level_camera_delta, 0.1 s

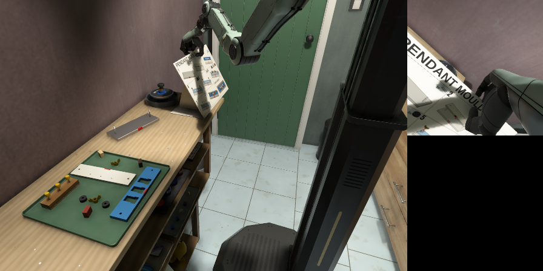R -58 340 1326, 11 97 23, -90 0 44, 16, tips 22 32 129, 23 81 131, 8 52 88, -13 49 77. Base. Camera 585, -1 54 84, 100 2 0

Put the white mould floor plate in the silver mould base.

R500499500500500500503t500498500i499502500m500500502r500500502 B500500500
